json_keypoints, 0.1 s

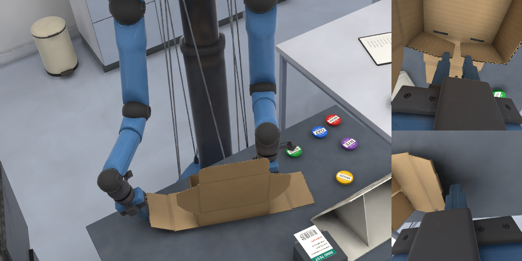R 507 -217 38, -6 34 -94, 18 -92 -34, 0. L 420 201 80, 1 -1 -100, -98 -19 -1, 26. Base. Camera 1525 112 1412, -72 -8 -69, -1 99 -11
{"right": {"points": [514.3, -257.0, 151.0, 505.1, -207.3, 41.8, 508.6, -225.8, 34.9]}, "left": {"points": [418.8, 202.1, 200.2, 397.8, 197.1, 80.0, 442.6, 205.7, 80.4]}, "base": [0.0, 0.0, 0.000]}

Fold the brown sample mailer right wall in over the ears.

{"right": {"points": [516.2, -256.8, 150.1, 506.7, -207.1, 40.7, 510.3, -225.6, 33.9]}, "left": {"points": [419.3, 202.1, 185.9, 395.1, 197.1, 66.0, 443.0, 206.1, 65.9]}, "base": [-0.1, -0.1, 0.000]}
